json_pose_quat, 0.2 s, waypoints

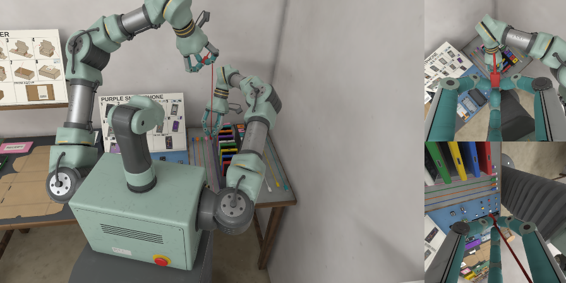R 510 -73 281, -48 14 -87, -82 28 50, 9, tips 0 -13 147, 11 6 147, -11 6 147. L 457 -50 604, 45 -21 -87, 2 -97 25, 13, tips 0 17 133, 14 -8 133, -10 -6 130. Base. Camera -360 -235 1002, 74 13 -66, 19 -98 2
{"right": {"position": [0.510, -0.073, 0.281], "rotation": [0.159, 0.564, -0.785, -0.202], "gripper": 0.009, "thumb": [0.000, -0.013, 0.147], "index": [0.011, 0.006, 0.147], "middle": [-0.011, 0.006, 0.147]}, "left": {"position": [0.457, -0.050, 0.604], "rotation": [0.120, 0.965, 0.038, 0.230], "gripper": 0.013, "thumb": [0.000, 0.017, 0.133], "index": [0.014, -0.008, 0.133], "middle": [-0.010, -0.006, 0.130]}, "base": [0.000, 0.000, 0.000]}

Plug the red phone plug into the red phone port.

{"right": {"gripper": 0.000, "thumb": [0.000, -0.008, 0.147], "index": [0.007, 0.005, 0.147], "middle": [-0.007, 0.004, 0.147]}, "left": {"position": [0.457, -0.050, 0.605], "rotation": [0.119, 0.965, 0.038, 0.230], "gripper": 0.000, "thumb": [0.000, 0.013, 0.131], "index": [0.011, -0.003, 0.130]}}
